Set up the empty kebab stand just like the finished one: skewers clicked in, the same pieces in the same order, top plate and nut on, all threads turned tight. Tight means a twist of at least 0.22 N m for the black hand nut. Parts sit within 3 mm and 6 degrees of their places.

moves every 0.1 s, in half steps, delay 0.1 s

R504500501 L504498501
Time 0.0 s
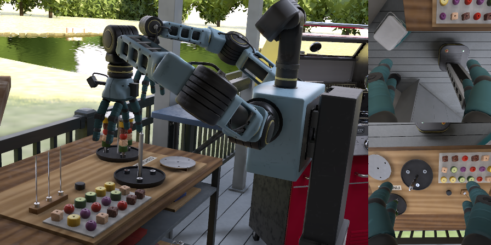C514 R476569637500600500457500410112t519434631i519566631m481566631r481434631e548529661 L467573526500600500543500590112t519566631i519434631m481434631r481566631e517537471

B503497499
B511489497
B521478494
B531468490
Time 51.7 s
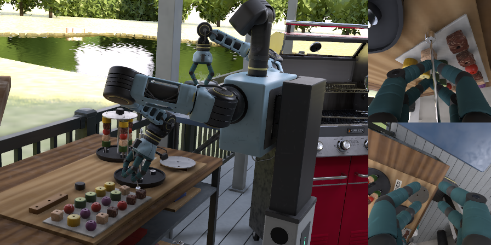C514 R525573752500600500600500498027t519478631i519522631m481522631r481478631e595548743 L465637622454586477546500411000t519506630i519498628m481495631r481505631e463553574

hold
hold
hold
Lt500489494i500513492m500521488r500479488
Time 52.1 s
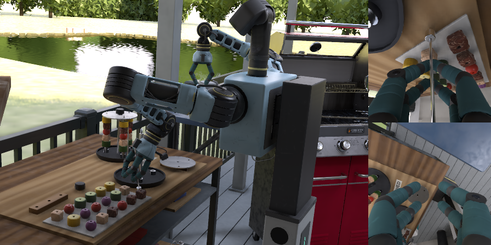C514 R525573752500600500600500498027t519478631i519522631m481522631r481478631e595548743 L464637623454586477546500411000t519506630i519499628m481495631r481505631e463553574

Lt500496498i500503498m500511494r500489494
L500500498t500500499i500496501m500504498r500495498
L502506500t500497499i500500499m500508496r500492496
L504512503t500492496i500509495m500517491r500483491
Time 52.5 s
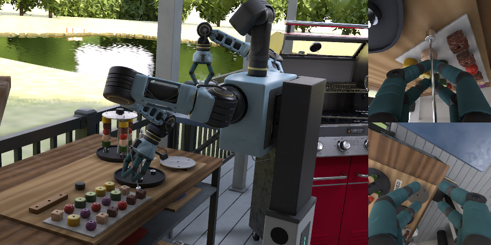C514 R525573752500600500600500498027t519478631i519522631m481522631r481478631e595548743 L464637623454586477546500411000t519507630i519498628m481494631r481506631e463553574

L507518505t500488494i500517490m500524486r500477486
L507520505i500516491
L507520505
L507518505t500488494i500515492
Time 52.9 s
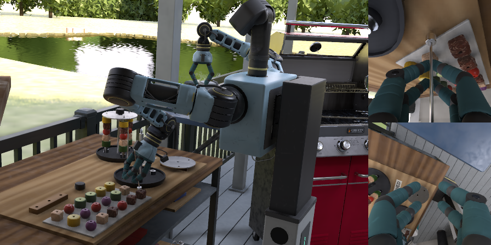C514 R525573752500600500600500498027t519478631i519522631m481522631r481478631e595548743 L465640623454586477546500411000t519506630i519498628m481495631r481505631e463554576

L508514503498502502500t500487494r500477487
L508508501497502504500i500515492
L508504501497500508500
L508500501497500510500
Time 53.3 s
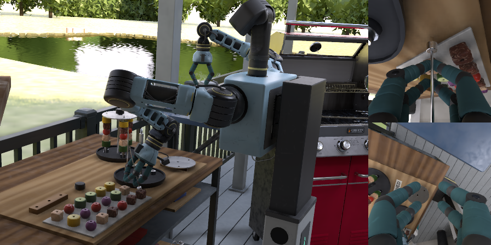C514 R525573752500600500600500498027t519478631i519522631m481522631r481478631e595548743 L466642624453585476545500411000t519506630i519499628m481495631r481505631e463556579

L506500501494500511500
L506498501495500509500
hold
hold
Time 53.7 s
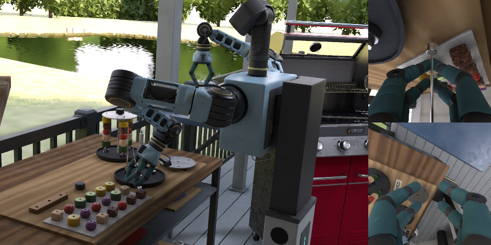C514 R525573752500600500600500498027t519478631i519522631m481522631r481478631e595548743 L467642625448582474545500411000t519506630i519499628m481495631r481505631e463557583

hold
hold
L504500499499500504500
L506500501497500506500
